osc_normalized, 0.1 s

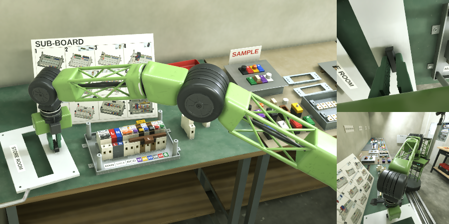R 1096 338 46, -1 -1 -100, -53 -85 1, 13. Base. Camera 176 1213 1165, 40 -68 -61, -84 -54 5

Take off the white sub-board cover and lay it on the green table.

[0.005, 0.005, -0.064, 0.001, -0.001, -0.045, 1.00, 0.000, 0.000, 0.000]
